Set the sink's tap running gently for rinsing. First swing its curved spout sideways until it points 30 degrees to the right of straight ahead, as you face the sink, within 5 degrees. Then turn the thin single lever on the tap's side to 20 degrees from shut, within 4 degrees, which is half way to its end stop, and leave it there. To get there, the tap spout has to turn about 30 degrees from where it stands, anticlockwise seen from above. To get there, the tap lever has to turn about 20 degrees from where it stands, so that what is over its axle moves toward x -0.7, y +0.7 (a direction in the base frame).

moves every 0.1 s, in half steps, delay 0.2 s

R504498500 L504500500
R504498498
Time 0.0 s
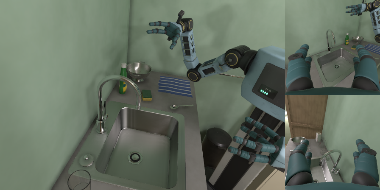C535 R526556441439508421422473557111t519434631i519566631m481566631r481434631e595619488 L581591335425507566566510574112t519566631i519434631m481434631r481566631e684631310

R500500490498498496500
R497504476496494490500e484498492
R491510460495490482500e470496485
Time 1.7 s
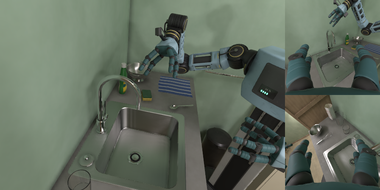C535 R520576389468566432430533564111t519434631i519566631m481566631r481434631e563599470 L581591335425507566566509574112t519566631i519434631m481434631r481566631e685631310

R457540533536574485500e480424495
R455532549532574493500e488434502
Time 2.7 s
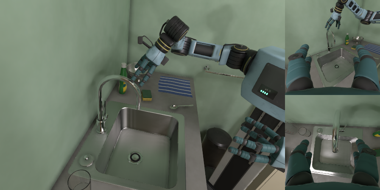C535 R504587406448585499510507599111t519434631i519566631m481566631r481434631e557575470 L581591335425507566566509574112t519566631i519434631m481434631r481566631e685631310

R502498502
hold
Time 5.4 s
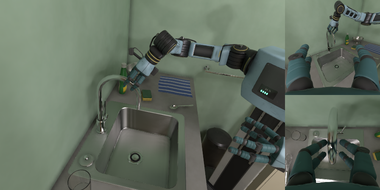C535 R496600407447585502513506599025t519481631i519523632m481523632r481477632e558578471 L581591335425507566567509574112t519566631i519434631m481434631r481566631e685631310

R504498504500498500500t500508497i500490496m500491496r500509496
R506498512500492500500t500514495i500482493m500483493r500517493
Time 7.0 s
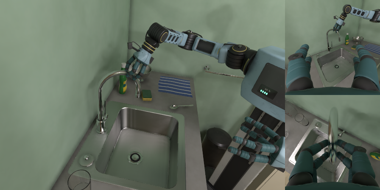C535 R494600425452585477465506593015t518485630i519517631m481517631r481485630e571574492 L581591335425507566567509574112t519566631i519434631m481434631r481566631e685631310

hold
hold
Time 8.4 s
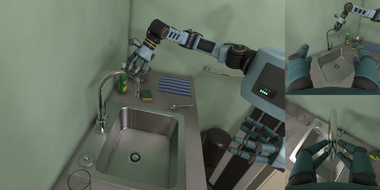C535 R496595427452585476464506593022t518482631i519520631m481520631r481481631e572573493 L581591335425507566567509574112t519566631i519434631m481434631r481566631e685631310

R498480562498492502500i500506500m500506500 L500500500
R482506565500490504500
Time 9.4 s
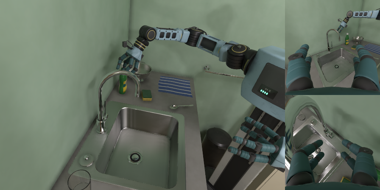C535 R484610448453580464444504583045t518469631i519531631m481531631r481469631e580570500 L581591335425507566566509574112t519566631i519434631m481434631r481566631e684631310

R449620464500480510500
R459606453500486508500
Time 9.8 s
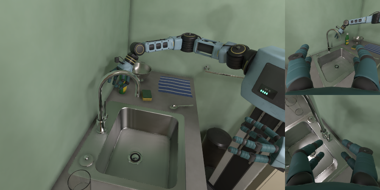C535 R474629445454578457433501574045t518469631i519531631m481531631r481469631e573577493 L581591335425507566566509574112t519566631i519434631m481434631r481566631e685631310

R491542458
R497522474
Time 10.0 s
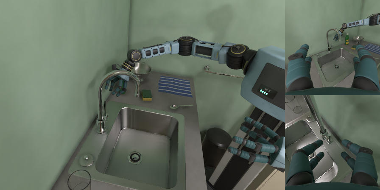C535 R471637441454577456431501573045t518469631i519531631m481531631r481469631e569580489 L581591335425507566566509574112t519566631i519434631m481434631r481566631e685631310

hold
R502502494
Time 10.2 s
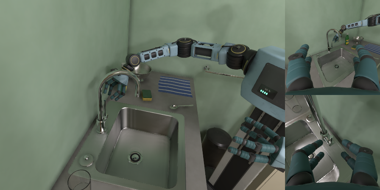C535 R470640437454577456431500572045t518469631i519531631m481531631r481469631e567582486 L581591335425507566566509574112t519566631i519434631m481434631r481566631e685631310

hold
R504498498
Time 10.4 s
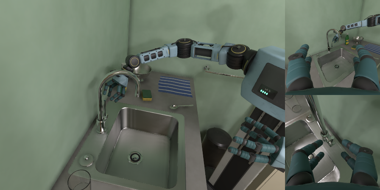C535 R470641436454577456431500572045t518469631i519531631m481531631r481469631e567583485 L581591335425507566566509574112t519566631i519434631m481434631r481566631e685631310

hold
R502502496t500504500i500495500m500495500r500504500
R496512492
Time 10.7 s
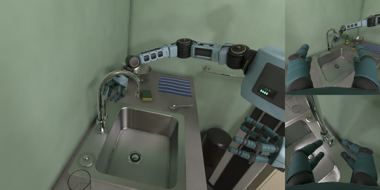C535 R470641436454577456431500572045t518469631i519531631m481531631r481469631e567583485 L581591335425507566566509574112t519566631i519434631m481434631r481566631e685631310

R488522484t500504500i500495500r500504500
R483532479t500504500i500495500m500495500r500504500
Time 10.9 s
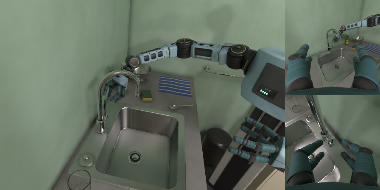C535 R470642436454577456431500572042t518471631i519529631m481529631r481471631e567583485 L581591335425507566566509574112t519566631i519434631m481434631r481566631e685631310

R481534477t500504500i500495500m500495500r500504500
R485532480t500504500i500495500m500495500r500504500
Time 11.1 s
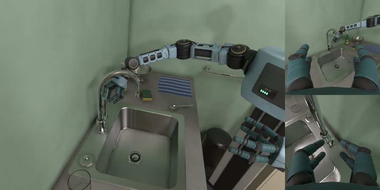C535 R469644435454577455431500572037t518473631i519526631m481527631r481473631e566584484 L581591335425507566566509574112t519566631i519434631m481434631r481566631e685631310

R486526484t500504500i500495500m500495500r500504500
R490522486t500504500i500495500m500495500r500504500
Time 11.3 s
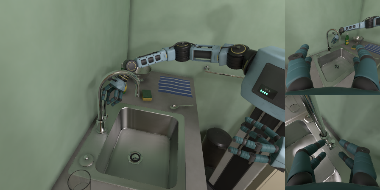C535 R467647433454577455431500572031t518476631i519523631m481524631r481475631e564586480 L581591335425507566566509574112t519566631i519434631m481434631r481566631e685631310

R492516490t500504500i500495500m500495500r500504500
Rt500504500i500495500m500495500r500504500
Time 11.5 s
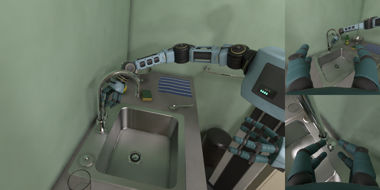C535 R465649432454577455431500572026t518478631i519521631m481521631r481477631e563587478 L581591335425507566566509574112t519566631i519434631m481434631r481566631e685631310

Rt500504500i500495500m500495500r500504500
Rt500504500i500495500m500495500r500504500
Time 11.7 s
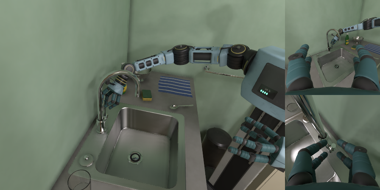C535 R464651431454577456431500572021t518481631i519518631m481518631r481480631e562589475 L581591335425507566566509574112t519566631i519434631m481434631r481566631e685631310

Rt500504500i500495500m500495500r500499500
Rt500504500i500495500m500495500
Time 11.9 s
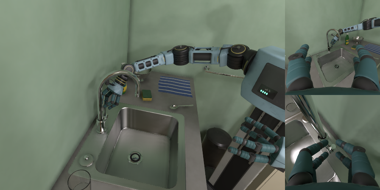C535 R464651430454577456431500572015t518483631i519515631m481515631r481482631e562589475 L581591335425507566566509574112t519566631i519434631m481434631r481566631e685631310

Rt500504500i500495500m500495500
Rt500504500i500495500m500495500
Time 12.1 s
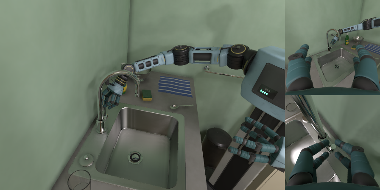C535 R464651431454577456431500572010t518486631i519512631m481512631r481482631e562589475 L581591335425507566566509574112t519566631i519434631m481434631r481566631e685631310

R502498500t500504500i500495500m500495500
R502500500t500504500i500495500m500495500
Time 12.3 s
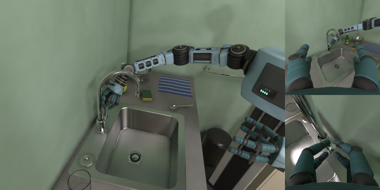C535 R464651431454577456431500572005t518488631i519509631m481510631r481481631e562589475 L581591335425507566567509574112t519566631i519434631m481434631r481566631e685631310

R502500498t500504500
Rt500504500
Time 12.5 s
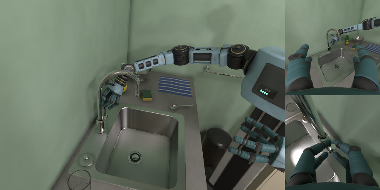C535 R464651431454577456431500572000t518491631i519507631m481507631r481481631e562589475 L581591335425507566567509574112t519566631i519434631m481434631r481566631e685631310

Rt500501500i500497499r500501500
Rt500503499i500493497m500495498r500506499
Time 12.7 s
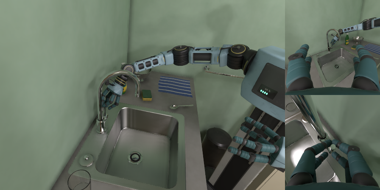C535 R464651430454577456431500572000t518492631i519506632m481505631r481481631e561589474 L581591335425507566567509574112t519566631i519434631m481434631r481566631e685631310

Rm500495498
hold
R508496500502498502500i500493497
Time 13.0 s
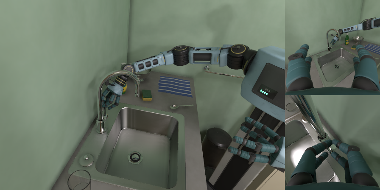C535 R464651430454577456431500572000t518492631i519506632m481503631r481482631e561589474 L581591335425507566567509574112t519566631i519434631m481434631r481566631e685631310

R512496498504494504500t500504498m500498499
R518498499506490506500
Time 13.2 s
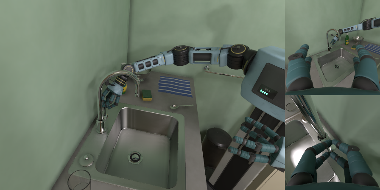C535 R464651430454577456431500572000t518493631i519505631m481500629r481485630e561589474 L581591335425507566567509574112t519566631i519434631m481434631r481566631e685631310

R524498495508486508500
R530498495510484510500t500503499
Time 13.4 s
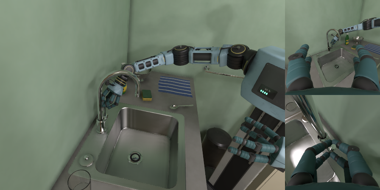C535 R464651430453577456430499572000t518493631i519506632m481500629r481485630e562589475 L581591335425507566567509574112t519566631i519434631m481434631r481566631e685631310

R532500495510482510500
R530502495510482510500
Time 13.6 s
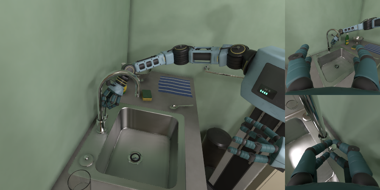C535 R465651430453577456428496569000t518493631i519506632m481500629r481485630e562589476 L581591335425507566567509574112t519566631i519434631m481434631r481566631e685631310

R526502495510484508500
R522502495508486506500
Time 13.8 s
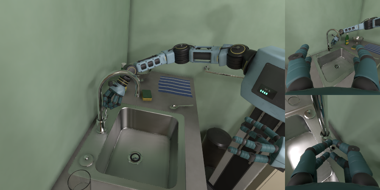C535 R467651430453576456425492566000t518493631i519506632m481500629r481485630e563588479 L581591335425507566567509574112t519566631i519434631m481434631r481566631e685631310

R518502497506490504500
hold
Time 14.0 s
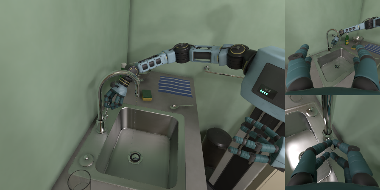C535 R469652430453576456422488562000t518493631i519506632m481500629r481485630e564588480 L581591335425507566567509574112t519566631i519434631m481434631r481566631e685631310

R510500498502496502500t500502499
R506498498
